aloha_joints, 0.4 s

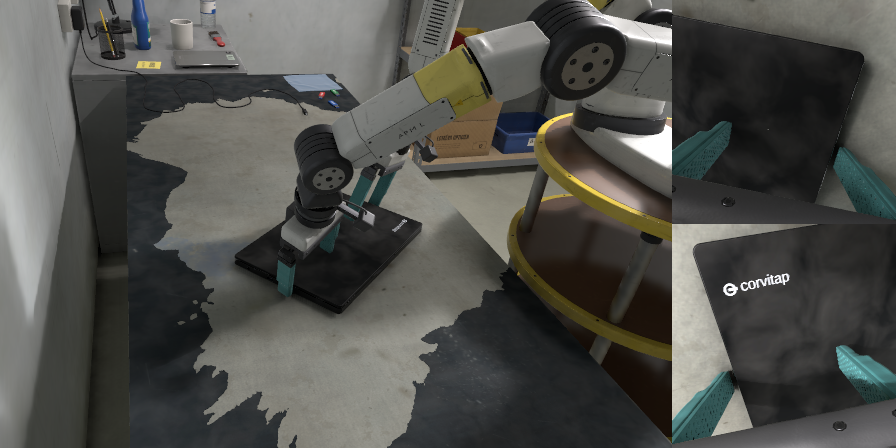R joints 9 48 -1 121 27 -10 9, 583 -215 732, 31 0 -95, 71 67 23, 110. L joints -7 76 3 52 9 54 -48, 751 -42 732, -5 -31 -95, 77 59 -24, 110. Camera 989 710 1323, -30 -79 -54, -95 30 9
[-0.120, 1.330, 0.045, 0.909, 0.150, 0.935, -0.846, 1.00, 0.164, 0.844, -0.021, 2.104, 0.468, -0.172, 0.161, 1.00]

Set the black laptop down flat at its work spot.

[-0.124, 1.345, 0.062, 0.910, 0.157, 0.949, -0.851, 1.00, 0.185, 0.863, 0.022, 2.084, 0.454, -0.192, 0.168, 1.00]
